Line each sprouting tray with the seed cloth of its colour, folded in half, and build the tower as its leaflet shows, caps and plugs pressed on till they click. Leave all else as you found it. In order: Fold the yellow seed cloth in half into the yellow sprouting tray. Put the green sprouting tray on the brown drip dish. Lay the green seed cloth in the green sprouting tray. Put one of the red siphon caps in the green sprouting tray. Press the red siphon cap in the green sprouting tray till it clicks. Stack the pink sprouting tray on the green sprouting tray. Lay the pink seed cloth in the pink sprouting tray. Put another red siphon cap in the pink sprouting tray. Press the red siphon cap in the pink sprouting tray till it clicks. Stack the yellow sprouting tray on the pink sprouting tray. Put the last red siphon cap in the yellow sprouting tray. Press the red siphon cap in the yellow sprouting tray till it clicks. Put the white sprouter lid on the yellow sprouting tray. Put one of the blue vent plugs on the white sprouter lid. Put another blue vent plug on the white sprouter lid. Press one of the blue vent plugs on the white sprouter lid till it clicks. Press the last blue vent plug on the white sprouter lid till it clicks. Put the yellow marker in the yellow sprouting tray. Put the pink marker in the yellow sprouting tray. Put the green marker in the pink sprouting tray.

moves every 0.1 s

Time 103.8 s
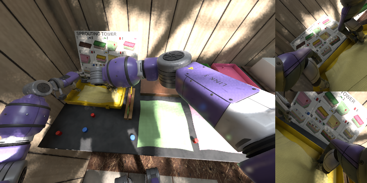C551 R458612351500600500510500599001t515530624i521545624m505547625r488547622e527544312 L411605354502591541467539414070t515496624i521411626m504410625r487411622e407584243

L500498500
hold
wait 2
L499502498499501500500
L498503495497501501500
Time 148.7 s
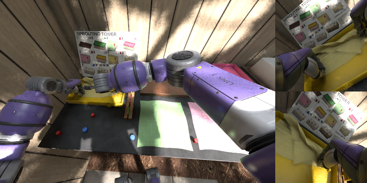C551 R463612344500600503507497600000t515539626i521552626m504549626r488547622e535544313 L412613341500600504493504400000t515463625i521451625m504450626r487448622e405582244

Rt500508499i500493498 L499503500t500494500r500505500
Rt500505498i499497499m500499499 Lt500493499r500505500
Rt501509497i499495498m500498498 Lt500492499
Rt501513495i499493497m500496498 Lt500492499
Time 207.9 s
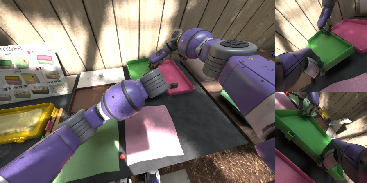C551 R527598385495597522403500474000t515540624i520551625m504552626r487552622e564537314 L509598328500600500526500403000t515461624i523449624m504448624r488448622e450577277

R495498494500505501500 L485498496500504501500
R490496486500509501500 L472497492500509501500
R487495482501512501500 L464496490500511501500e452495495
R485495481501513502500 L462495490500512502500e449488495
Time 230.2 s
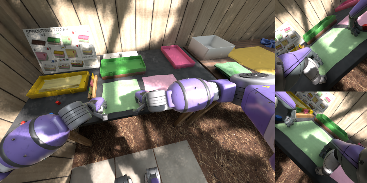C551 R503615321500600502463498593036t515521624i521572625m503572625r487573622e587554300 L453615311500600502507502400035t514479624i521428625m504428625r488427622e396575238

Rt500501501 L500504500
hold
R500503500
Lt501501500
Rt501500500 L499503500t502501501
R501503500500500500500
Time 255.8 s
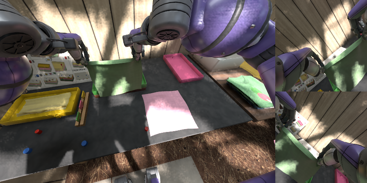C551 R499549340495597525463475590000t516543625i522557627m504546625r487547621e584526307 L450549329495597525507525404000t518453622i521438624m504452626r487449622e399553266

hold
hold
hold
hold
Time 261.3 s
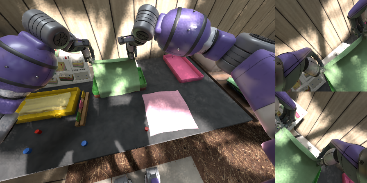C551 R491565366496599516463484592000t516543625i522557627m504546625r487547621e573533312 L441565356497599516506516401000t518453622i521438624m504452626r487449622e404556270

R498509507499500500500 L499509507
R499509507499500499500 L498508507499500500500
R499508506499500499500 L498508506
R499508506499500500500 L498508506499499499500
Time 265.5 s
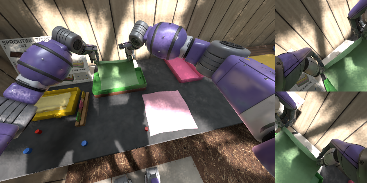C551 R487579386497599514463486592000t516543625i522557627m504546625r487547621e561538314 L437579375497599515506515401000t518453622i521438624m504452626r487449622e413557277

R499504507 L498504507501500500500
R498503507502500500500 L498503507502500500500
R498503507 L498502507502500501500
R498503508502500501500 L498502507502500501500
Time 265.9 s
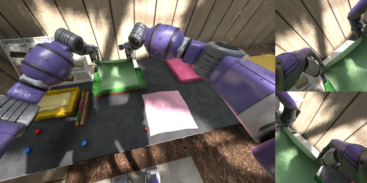C551 R486581389497599517463484591000t516543625i522557627m504546625r487547621e559539315 L436580378496598517506517402000t518453622i521438624m504452626r487449622e414557278

R499502508502500501500 L499502508502500500500
R499502508502500500500 L499503508502500500500
R499502508502500500500 L498502508
R498502508502500501500 L498502508502500501500
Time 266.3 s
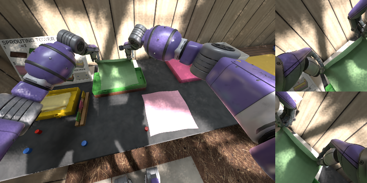C551 R485581392496598519463481591000t516543625i522557627m504546625r487547621e556539315 L436581381496598519506519402000t518453622i521438624m504452626r487449622e416557279

R498502508502500501500 L498502508
R498502507502500500500 L499503507502500500500
R499502507502500500500 L499502507502500500500
R500502505 L499501505
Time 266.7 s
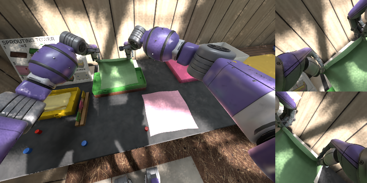C551 R485582395496598522463478590000t516543625i522557627m504546625r487547621e554540315 L435582385496598522506522403000t518453622i521438624m504452626r487449622e417556280

L499500502
hold
hold
hold
R501501497498500500500 L501501498499499500500
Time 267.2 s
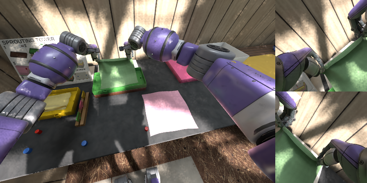C551 R485582396496598522463478590000t516543625i522557627m504546625r487547621e554540315 L435582385496598522506522403000t518453622i521438624m504452626r487449622e418556280

R502502495496500499500 L503503495497499499500
R503503494496500499500 L504503494495500499500
R503503494496500499500 L503503494495500499500
R503503494495500499500 L503503495496500499500
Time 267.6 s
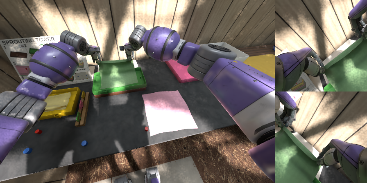C551 R486584393497599515463485592000t516543625i522557627m504546625r487547621e555540315 L436584382497599515507516401000t518453622i521438624m504452626r487449622e418556281

R502503494495500499500 L503503494496500499500
R502503493496500500500 L503503493496500499500
R502502492497500500500 L502503492497500500500
R502502492 L502503492497500500500
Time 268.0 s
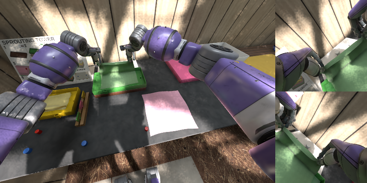C551 R487585389498599510463490592000t516543625i522557627m504546625r487547621e556540315 L438585379497599511507511401000t518453622i521438624m504452626r487449622e418557280

R502503492498500499500 L501502492
R502503492497500499500 L501502492498500499500
R501502492497500500500e505497500 L501503492497500499500
R502502492498500500500 L502503492
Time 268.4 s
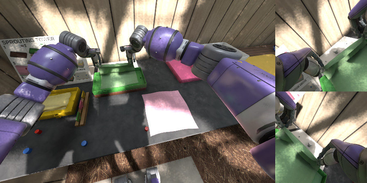C551 R487586386498600507463493593000t516543625i522557627m504546625r487547621e558540314 L438586376499600507507508401000t518453622i521438624m504452626r487449622e416557279

R502503492498500499500 L502503492498500500500
R501502492497500499500 L502502492497500499500
R502503492 L501502492497500499500
R502503492498500500500 L501503492498500500500
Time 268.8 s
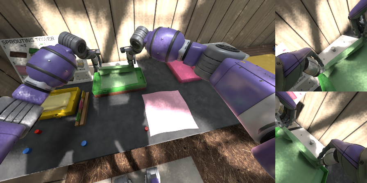C551 R488587382499600504463496593000t516543625i522557627m504546625r487547621e560540314 L439587372499600504507504400000t518453622i521438624m504452626r487449622e415558278

R502504492498500500500 L502505492498500500500
R502505492498500500500 L502506492
R502506493498500499500 L502505493498500499500
R501505493498500499500 L502505493498500499500e496500497
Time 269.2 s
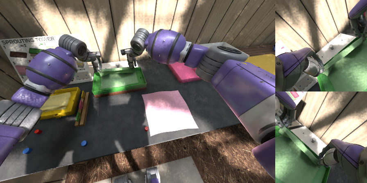C551 R489589379500600501463499593000t516543625i522557627m504546625r487547621e562541314 L440589369500600501508501400000t518453622i521438624m504452626r487449622e414560276

R501505492498500500500 L502505492498500500500
R501505492498500500500 L501505492498500500500
R502505492 L501505492498500499500
R502505492498500499500 L501505492498500499500
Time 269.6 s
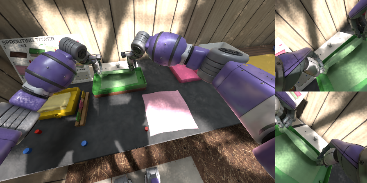C551 R490591375500600498463502593000t516543625i522557627m504546625r487547621e563542313 L440592365501600498508498400000t518453622i521438624m504452626r487449622e412561274

R502505493 L502505493498500500500
R501506493498500500500 L502505494
R501506494 L501506494499500500500
R501506495499500500500 L500507494
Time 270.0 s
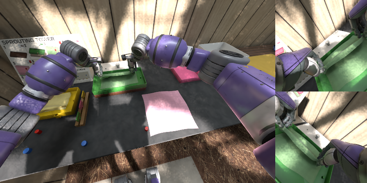C551 R490594372501600496463504593000t516543625i522557627m504546625r487547621e564543313 L441594362501600496508496400000t518453622i521438624m504452626r487449622e412563273

R501506495 L501506495499500499500
R501506495499500500500 L501506495
R501506495 L501506495499500500500
R501506495499500499500 L501506495
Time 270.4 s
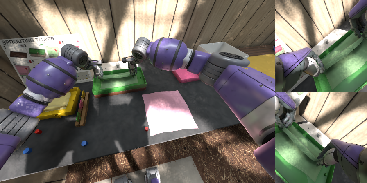C551 R491596370501600495463505593000t516543625i522557627m504546625r487547621e565545312 L441596360501600495508495400000t518453622i521438624m504452626r487449622e411564271

R501507495 L502506495499500500500
R501507495499500500500 L501507495
R502506495499500500500 L501506495499500500500
hold
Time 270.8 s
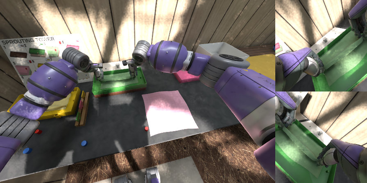C551 R492599368501600493463507593000t516543625i522557627m504546625r487547621e566546312 L442599357501600494508494400000t518453622i521438624m504452626r487449622e411566270

R500501499 L500501499
hold
hold
R500501498499500500500 L501501498499500500500
R501501497 L501501496
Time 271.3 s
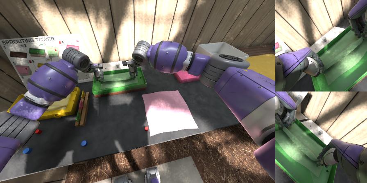C551 R492600367502600493463507593000t516543625i522557627m504546625r487547621e566546312 L442599357501600493508493401000t518453622i521438624m504452626r487449622e411566270

R502501497499500500500 L502502495499501499500
R501501497 L502502495
R501502496499499500500 L501501495499500500500
R501502496 L501501495498500500500
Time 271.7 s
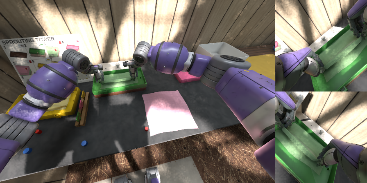C551 R492600365502600492462508592000t516543625i522557627m504546625r487547621e567546311 L443600354502600492507492401000t518453622i521438624m504452626r487449622e410567269

R502501497499500500500e501496501 L502501495
R502501497 L502501495
R501501497499500500500 L502502495499500499500
R501501497498500500500 L502502496498500499500
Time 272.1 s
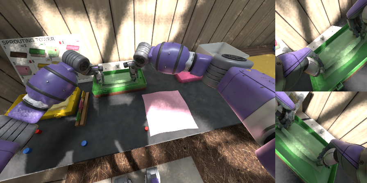C551 R493601364502599490462510592000t516543625i522557627m504546625r487547621e568546311 L444601352503599490507490401000t518453622i521438624m504452626r487449622e410567268

L501501498
hold
hold
R500502500 L500502500
R500504500501500499500 L499504500501500501500
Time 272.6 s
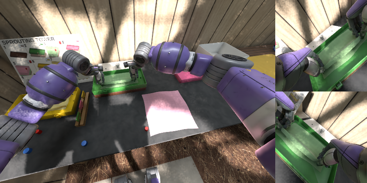C551 R493601364502599489462511592000t516543625i522557627m504546625r487547621e568546311 L444601352503599489507489401000t518453622i521438624m504452626r487449622e410567268

R500506501 L500505501
R500505501501500500500 L500504501501500500500
R500505501 L500504501501500500500
R500505501501500500500 L499504501
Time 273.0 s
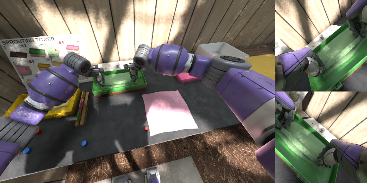C551 R493603364502600490463510592000t516543625i522557627m504546625r487547621e568547311 L444603352502600490507490401000t518453622i521438624m504452626r487449622e410568267

R500505501 L499505501
R500504501501500500500 L500505501501500501500
R501503500
hold
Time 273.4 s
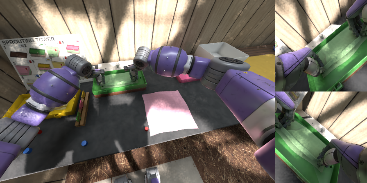C551 R493605365502600492463508592000t516543625i522557627m504546625r487547621e568548311 L444605353501600492507492401000t518453622i521438624m504452626r487449622e410569267

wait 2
Rt500513496i498491497m500499499r500502501 Lt498497499i500502500m500504498r500499500
Rt500502498i499498498m500507500r500509501 Lt498505500i500499500m500495499r500493500
Rt500489500i499506499m499517502r500513501 Lt497516502i500497501m500486500r500490500
Rt500484499i499509499m499519500r500514500 Lt497520502i500496501m500482500r500485500
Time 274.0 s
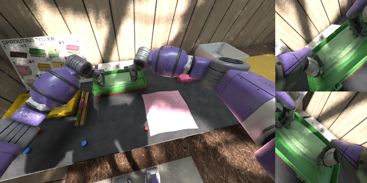C551 R493605364502600492463508592000t515543625i522558626m504549625r487551622e568548311 L444605353501600492507492401000t518454622i521437624m504450625r487446622e410569267

Rt500482499i499510499m500517500r501510499 Lt497519502m500484500
Rt500490499m501512498r500509500 Lt499509501m500492500
Rt500496500i500502500m501504500 Lt500503500m500498500
Rm501500500
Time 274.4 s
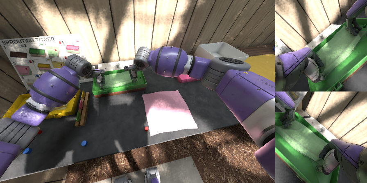C551 R493605364502600492463508592027t515526624i521568625m504569625r487566622e568548311 L444605353501600492507492401026t515474625i521434625m504432625r487433622e410569267

Rr500501500
Rt500501500m500498500
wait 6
R499497501 L500497500
R499494501 L499494501
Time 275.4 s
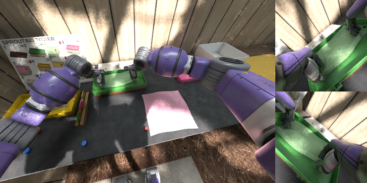C551 R493605364502600492463508592025t515527624i521567625m504567625r487567622e568548311 L444605353501600492507492401025t515473624i521434625m504433625r487433622e410569267

R500492501 L499493501
R500492501 L500493501
R500493501 L500493501
R499492501 L500492501
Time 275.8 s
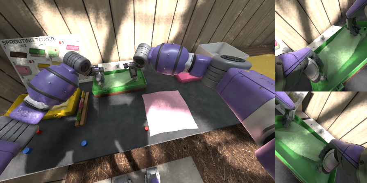C551 R493602365502600492463508592025t515527624i521567625m504567625r487567622e568546311 L443602353501600492507492401025t515473624i521434625m504433625r487433622e410568268

R500487500501500500500 L500487500501500500500
R500482499503500501500 L500481499503500500500
R500479499504500501500 L500479499504500500500
R500479499504500501500 L500479499504500500500
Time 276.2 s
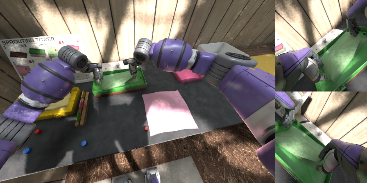C551 R493594365501600496462505593025t515527624i521567625m504567625r487567622e570544311 L444594353501600495507495400025t515473624i521434625m504433625r487433622e408566268

R500479500503501501500 L499479500503500501500e494491501
R500481500503501501500 L500481500503500501500
R500488500 L500489500
L500496500
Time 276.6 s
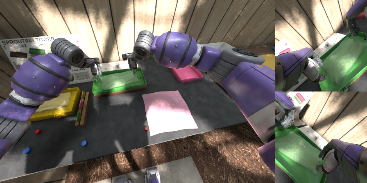C551 R493587365500600500463500593025t515527624i521567625m504567625r487567622e571541311 L443587353500600500507500400025t515473624i521434625m504433625r487433622e407563268

hold
hold
L503503494500498500500t500505500i500494500m500494500r500495500
L506507489500497500500t500511500i500488500m500489500r500489500
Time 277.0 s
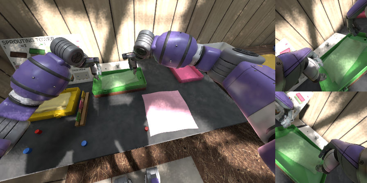C551 R493587365500600500463500593025t515527624i521567625m504567625r487567622e571541311 L444587352500600499508499400027t515474624i521433625m504432626r487432622e407563268

L507508486500497500500t500516500i500484500m500484500r500485500
L507508486500497500500t500518500i500483500m500483500r500483500
L507508487500497500500i500488500r500487500
L507508487499497500500
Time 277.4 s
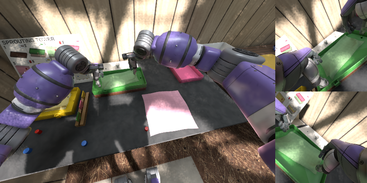C551 R493587365500600500463500593025t515527624i521567625m504567625r487567622e571541311 L447591346500600500512500401065t515493624i521413626m504413626r487413622e406567265

L506508487499497500500
L507508487500497500500m500499500
L507508487500497500500
L507507487499497500500
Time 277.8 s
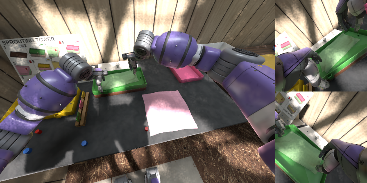C551 R493587365500600500463500593025t515527624i521567625m504567625r487567622e571541311 L450594341500600499517499401069t515496624i521411625m504411626r487410622e407570263

L507508487499497500500
L507508487499497500500
L504509492500498500500
L501509497
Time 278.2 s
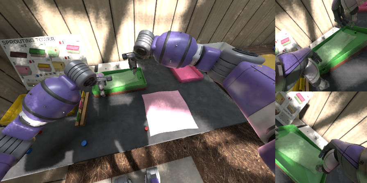C551 R493587365500600500463500593025t515527624i521567625m504567625r487567622e571541311 L452597336500600499521499402070t515496624i521411625m504411626r487410622e407573260

L500509499
L500509500
L500509500
L500510499
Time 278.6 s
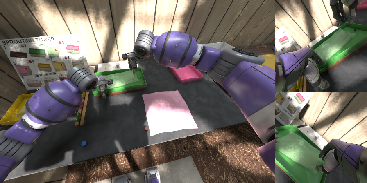C551 R493587365500600500463500593025t515527624i521567625m504567625r487567622e571541311 L452601335500600499521499402070t515496624i521411625m504411626r487410622e407574259

L500510499
L500509500
L500505500
hold
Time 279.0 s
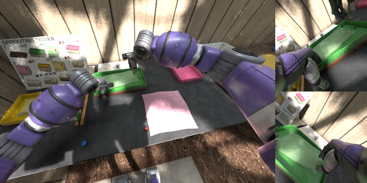C551 R493587365500600500463500593025t515527624i521567625m504567625r487567622e571541311 L452605335500600499521499402070t515496624i521411625m504411626r487410622e408576258

hold
hold
L500502501
L500504501
L500503501
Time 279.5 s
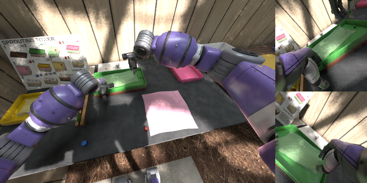C551 R493587365500600500463500593025t515527624i521567625m504567625r487567622e571541311 L452606335500600499521499402070t515496624i521411625m504411626r487410622e408576257

L500502501
hold
L500502500
hold
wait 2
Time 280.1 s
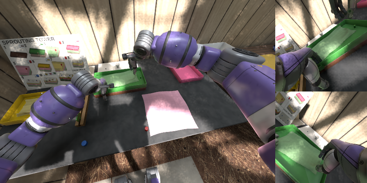C551 R493587365500600500463500593025t515527624i521567625m504567625r487567622e571541311 L452606336500600499521499402070t515496624i521411625m504411625r487410622e408576257

L499502500
L498501500
L497501501i500499500m500499500
L497501502
L497501502
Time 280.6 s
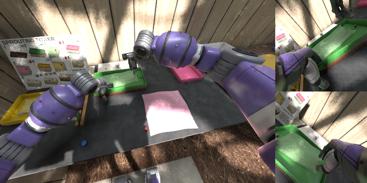C551 R493587365500600500463500593025t515527624i521567625m504567625r487567622e571541311 L452606336500600499521499402070t515496624i521411625m504411625r487410622e408576257

L497501501
L496501501
L497501501
L497501502
